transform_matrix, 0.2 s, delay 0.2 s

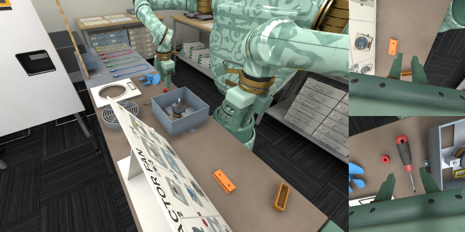R 329 -245 94, 0 0 -100, 23 97 0, 54. L 427 183 182, 0 0 -100, -98 20 0, 20. Base. Camera 759 293 491, -50 -55 -67, -74 68 -1
right matrix: -0.972 0.234 -0.003 0.329 0.234 0.972 -0.004 -0.245 0.002 -0.005 -1.000 0.094; gripper: 0.054
left matrix: -0.198 -0.980 0.003 0.427 -0.980 0.198 -0.004 0.183 0.003 -0.004 -1.000 0.182; gripper: 0.020
base: 0.000 0.000 0.000

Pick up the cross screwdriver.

right matrix: -0.974 0.227 -0.003 0.332 0.227 0.974 -0.003 -0.245 0.002 -0.004 -1.000 0.035
left matrix: -0.198 -0.980 0.002 0.427 -0.980 0.198 -0.004 0.183 0.003 -0.003 -1.000 0.182
